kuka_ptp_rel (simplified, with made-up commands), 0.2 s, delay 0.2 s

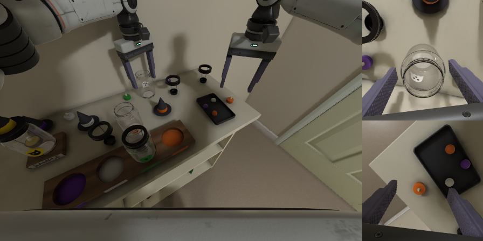R joints 103 34 -91 76 98 -100 60, 541 -214 1019, -1 -1 -100, 30 95 -2, 93. L joints 106 11 -112 41 114 -90 78, 622 165 991, -1 1 -100, -78 62 1, 94. Torso joints 346. Base. Head 0 52. Camera 145 0 1307, 61 0 -79, 0 -100 0

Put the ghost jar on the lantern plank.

L: PTP_REL {A1 0.02, A2 0.17, A3 0.00, A4 0.47, A5 -0.18, A6 0.27, A7 0.28}
L: GRIP(54.2)
